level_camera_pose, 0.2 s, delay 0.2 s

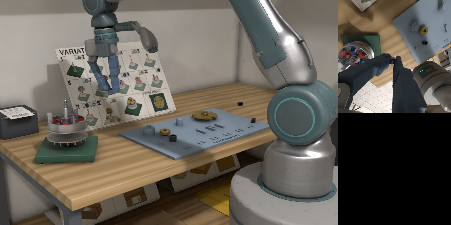R -159 277 1175, 11 99 -2, 98 -12 -16, 12. Base. Camera 460, 0 28 96, 100 -1 0
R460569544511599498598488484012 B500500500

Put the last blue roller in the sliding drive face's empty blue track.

R434565534510599504592489538009
